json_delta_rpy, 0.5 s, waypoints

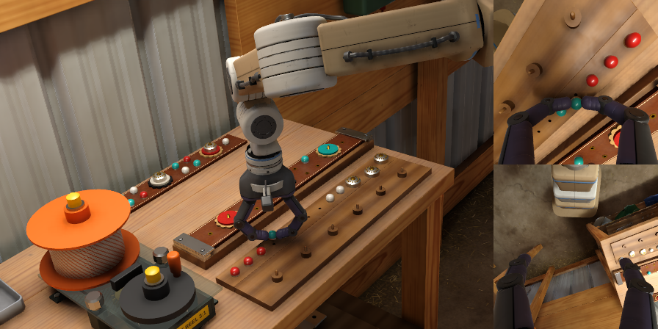R 284 16 303, 0 0 -100, 0 100 0, 126, tips 0 -74 146, 0 74 147. L 280 556 21, 0 0 -100, 35 94 0, 11, tips 0 15 129, 0 -13 130. Base. Camera -618 887 717, 83 -28 -49, -37 -92 -11

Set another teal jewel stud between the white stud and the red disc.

{"right": {"position": {"x": 0.1, "y": -0.1, "z": 0.0}}, "left": {"position": {"x": 65.3, "y": 1.7, "z": 32.0}, "rotation": {"roll": 0.1, "pitch": 0.1, "yaw": -12.4}, "grip": 0.00, "thumb": {"thumb_x": 0.0, "thumb_y": -1.9, "thumb_z": -0.9}, "index": {"index_x": 0.0, "index_y": 4.1, "index_z": -1.8}}}
